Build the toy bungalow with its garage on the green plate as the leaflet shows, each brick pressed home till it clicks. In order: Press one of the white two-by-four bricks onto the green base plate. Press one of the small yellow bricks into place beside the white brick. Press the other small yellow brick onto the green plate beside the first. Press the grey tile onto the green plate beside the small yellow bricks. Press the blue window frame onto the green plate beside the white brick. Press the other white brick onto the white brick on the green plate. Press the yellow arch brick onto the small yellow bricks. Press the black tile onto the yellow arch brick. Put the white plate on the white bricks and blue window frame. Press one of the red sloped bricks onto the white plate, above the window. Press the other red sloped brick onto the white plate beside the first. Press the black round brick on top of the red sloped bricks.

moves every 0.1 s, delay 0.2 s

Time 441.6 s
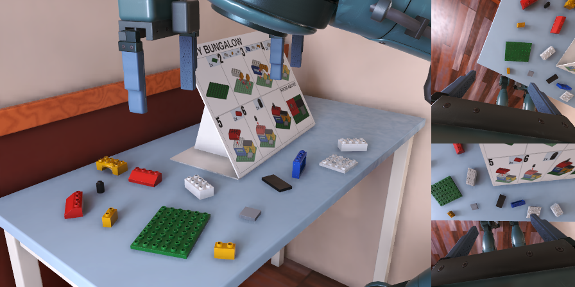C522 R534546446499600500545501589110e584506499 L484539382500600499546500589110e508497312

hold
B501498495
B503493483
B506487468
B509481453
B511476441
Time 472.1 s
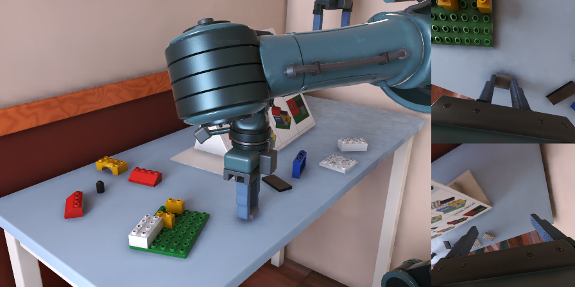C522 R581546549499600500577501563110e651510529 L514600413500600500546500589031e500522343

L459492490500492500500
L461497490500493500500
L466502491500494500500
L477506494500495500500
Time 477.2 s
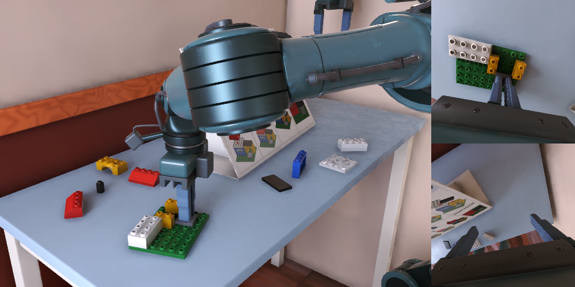C522 R581546549499600500577501563110e651510529 L487600408500600500530500595007e503523338

L500499500
L504494501
L511488503500501500540
L524487507500501500540
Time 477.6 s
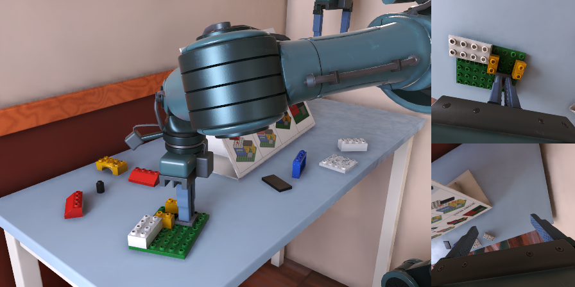C522 R581546549499600500577501563110e651510529 L487600408500600500530500595007e503523338

L536490511500502500540
L542492518500502500540
Re499500500 L542493524500502500540e486494523
L540495530500502499540e481490535
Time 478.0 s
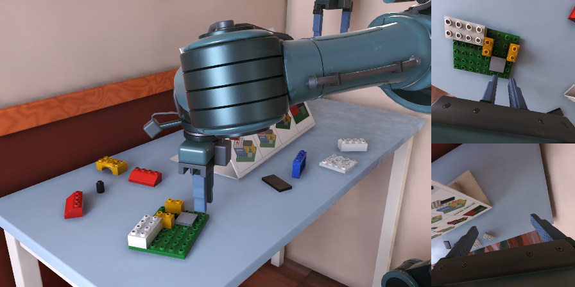C522 R581546549499600500577501563110e651510529 L497595411500600500532500595028e503523338

L538494534500502499532
L536495536500503499500
L534495537
L533495538500502500500
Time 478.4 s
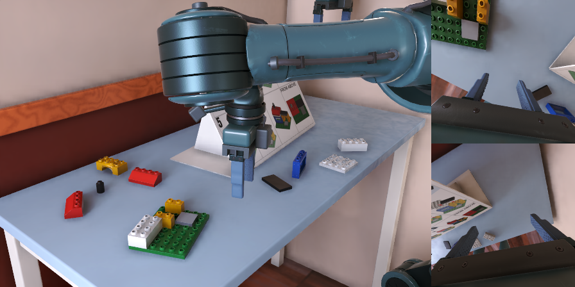C522 R581546549499600500577501563110e651510529 L515592423500600500535500594064e495519352

L532494539500502500500
L532494539501502499500e498493557
L532495538501503499500
L530495536
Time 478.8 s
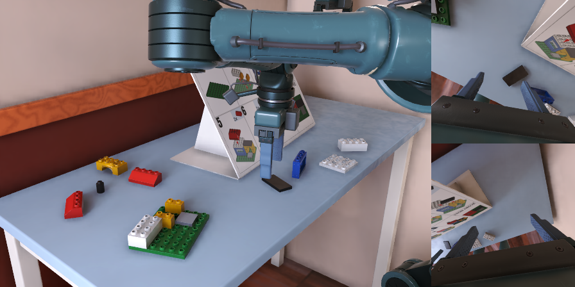C522 R581546549499600500577501563110e651510529 L529590439499600499538501593078e490517378

L528496533500502500500
L521496525
L513497516
L506499507
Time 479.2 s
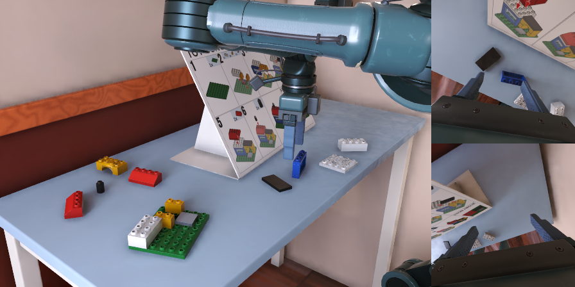C522 R581546549499600500577501563110e651510529 L543588454500600499541501591078e493515401

hold
hold
hold
L499510500
L499519500500501500500e500508502
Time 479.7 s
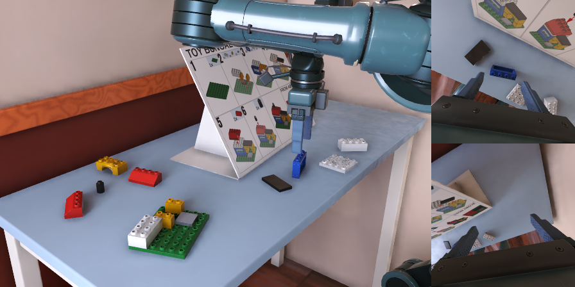C522 R581546549499600500577501563110e651510529 L547587458500600500541500591078e495515406

L499522500e501508504
L500519500
L500512500
hold
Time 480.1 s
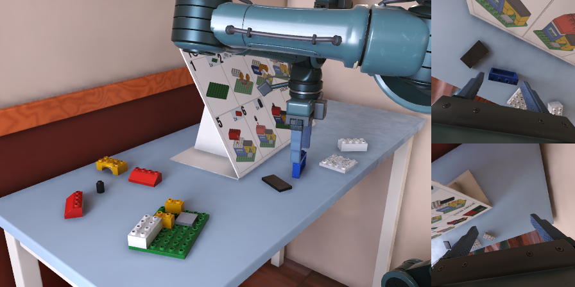C522 R581546549499600500577501563110e651510529 L546593458500600500542500591078e495518407

hold
L500500499500500500460
L500500499500500500460
L500500500500500500460
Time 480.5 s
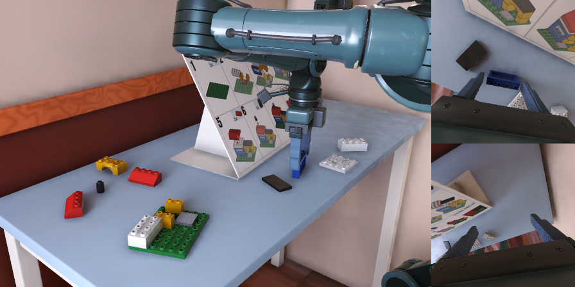C522 R581546549499600500577501563110e651510529 L546596458500600500542500591078e495519408

L500500500500500500460
L500500500500500500490
L500500500500500500490
L499499500500500500490
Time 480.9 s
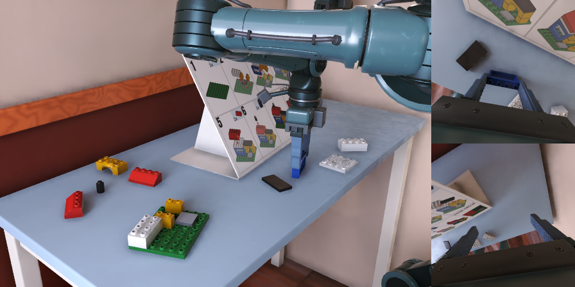C522 R581546549499600500577501563110e651510529 L546596458500600500542500591063e495519408

L497493497
L493486492
L483483482500499500500
L472484472500498500500
L466487465500498500500
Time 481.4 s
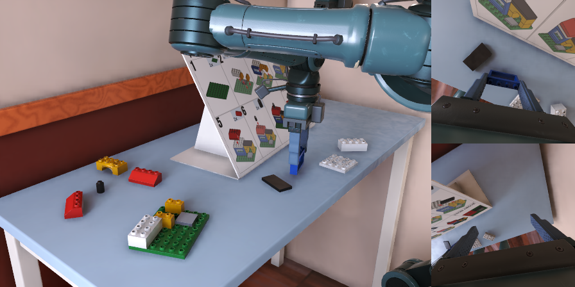C522 R581546549499600500577501563110e651510529 L544593456500600500542500591063e494518405

L464490463500498500500e496494441
L463491462500498500500
L463491462499498500500
L464492462499498500500
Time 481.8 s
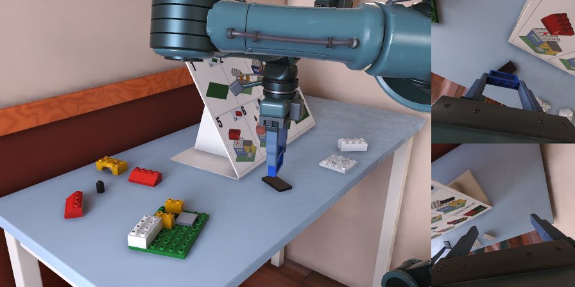C522 R581546549499600500577501563110e651510529 L529587441500600501539499592063e490515382

L464492462
L463491462500498500500
L462491462
L463491462499498501500
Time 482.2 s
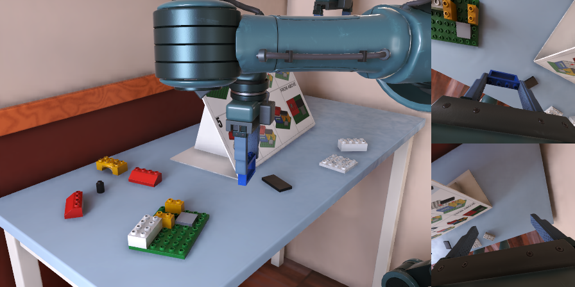C522 R581546549499600500577501563110e651510529 L513583424501600500537499593063e495517355

L463491462499498501500
L463491462499498500500
L464493462500498500500e522511475
L466499465500498501500e519511480
